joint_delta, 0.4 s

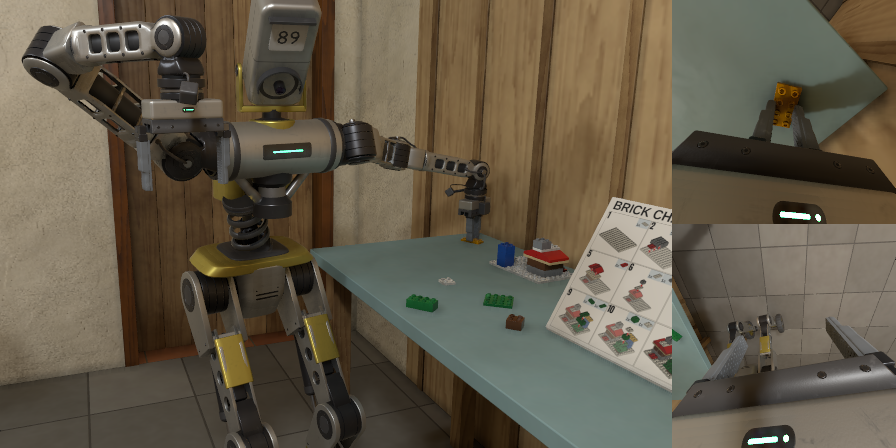R joints -13 129 31 103 -51 92 -151, 370 -321 344, 0 0 -100, 0 -100 0, 110. L joints 108 128 -110 51 -96 79 -62, -49 745 18, 0 0 -100, -21 98 0, 24. Torso joints 350. Base. Camera 1286 -647 497, -81 53 -23, 55 84 1

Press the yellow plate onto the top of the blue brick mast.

R500499500500500500500500 L477507522527504511513476 B500500500
